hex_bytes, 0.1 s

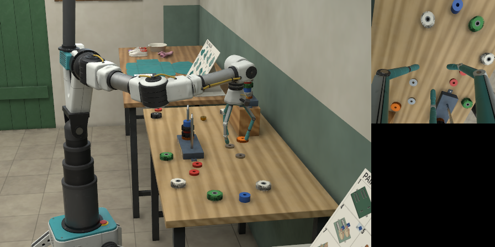R 191 773 1952, -1 100 0, -100 -1 5, 86, tips 0 -49 199, 43 24 199, -43 25 200. Base. Camera 917, 0 34 94, 100 0 0

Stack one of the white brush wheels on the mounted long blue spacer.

8F574F864800800800824800800800800800800800800800800800800
